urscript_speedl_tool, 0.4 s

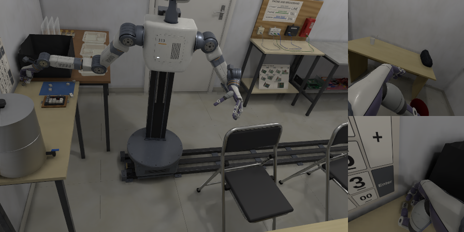R -844 929 1359, -30 87 -41, -80 0 59, 9, tips 18 30 106, 18 64 108, 6 44 74, -10 40 66, -21 39 60. L 339 680 950, -60 56 -57, -65 7 76, 96, tips 15 12 123, 21 -106 124, 4 -106 125, -13 -107 122, -28 -104 102. Base. Camera 955, 8 62 78, 99 -13 0

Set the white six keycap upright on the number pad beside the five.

speedl(in_tool([-0.004, 0.005, 0.008, -0.01, 0.00, 0.03]), a=5) # right
rq_move(231) # right
set_thumb([0.000, 0.000, 0.000]) # right
set_index([0.000, 0.000, 0.000]) # right
set_middle([0.000, 0.000, 0.000]) # right
set_ring([0.000, 0.000, 0.000]) # right
set_little([0.000, 0.000, 0.000]) # right
speedl(in_tool([0.000, 0.000, 0.000, 0.00, 0.00, 0.00]), a=5) # left
rq_move(0) # left
set_thumb([0.000, 0.000, 0.000]) # left
set_index([0.000, 0.000, 0.000]) # left
set_middle([0.000, 0.000, 0.000]) # left
set_ring([0.000, 0.000, 0.000]) # left
set_little([0.000, 0.000, 0.000]) # left
set_base([0.000, 0.000, 0.000])
